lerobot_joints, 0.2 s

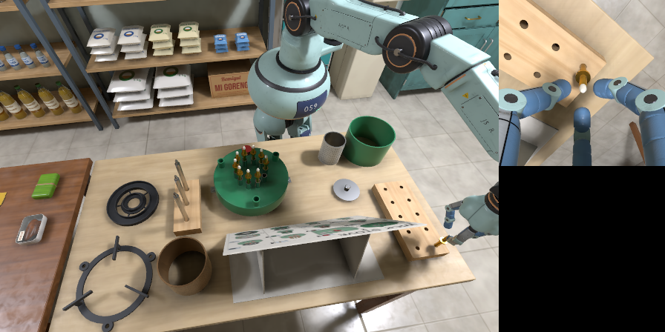R joints 2 70 38 0 68 14, 694 -20 121, -1 0 -100, 96 -27 -1, 26, tips 0 -21 147, 19 11 147, -18 11 147. Torso joints 317. Base. Camera 654 -610 766, -52 30 -80, 52 86 -1
{"j1.pos": 1.7, "j2.pos": 70.2, "j3.pos": 37.7, "j4.pos": 0.4, "j5.pos": 68.3, "j6.pos": 13.5, "grip.pos": 19, "thumb_x.pos": 0.0, "thumb_y.pos": -20.8, "thumb_z.pos": 146.9, "index_x.pos": 18.5, "index_y.pos": 10.7, "index_z.pos": 146.9, "middle_x.pos": -18.4, "middle_y.pos": 10.9, "middle_z.pos": 146.9, "t1.pos": 316.9, "forward.pos": 0.0, "left.pos": 0.0, "turn_left.pos": 0.0}

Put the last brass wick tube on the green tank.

{"j1.pos": 1.8, "j2.pos": 69.8, "j3.pos": 38.4, "j4.pos": 0.4, "j5.pos": 67.7, "j6.pos": 13.5, "grip.pos": 18, "thumb_x.pos": 0.0, "thumb_y.pos": -20.8, "thumb_z.pos": 146.9, "index_x.pos": 18.4, "index_y.pos": 10.8, "index_z.pos": 146.9, "middle_x.pos": -18.3, "middle_y.pos": 10.9, "middle_z.pos": 147.0, "t1.pos": 317.0, "forward.pos": -0.3, "left.pos": -0.1, "turn_left.pos": 0.0}
